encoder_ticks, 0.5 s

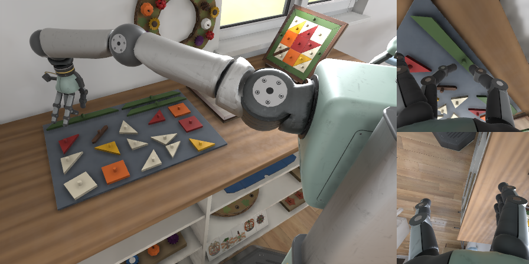R joints 144 31 -115 119 -73 42 112, 424 -138 247, -1 -1 -100, 47 88 -1, 126, tips 0 -75 145, 23 74 147, 0 74 147, -23 74 147. L joints 126 70 119 29 62 58 -24, 254 874 63, 2 -1 -100, 100 -5 2, 23, tips 0 21 145, 23 -103 129, 0 -19 147, -23 -103 129. Torso joints 674. Base. Camera -397 280 646, 73 16 -67, 24 -97 3
3685,2402,734,3405,1222,2525,3325,126,0,-75,145,23,74,147,0,74,147,-23,74,147,3480,2845,3401,2378,2752,2714,1772,23,0,21,145,23,-103,129,0,-19,147,-23,-103,129,674,0,0,2048

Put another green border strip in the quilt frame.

3685,2402,734,3405,1222,2525,3326,126,0,-75,145,23,74,147,0,74,147,-23,74,147,3478,2839,3389,2386,2762,2700,1780,23,0,21,145,23,-103,129,0,-19,147,-23,-103,129,674,0,0,2048
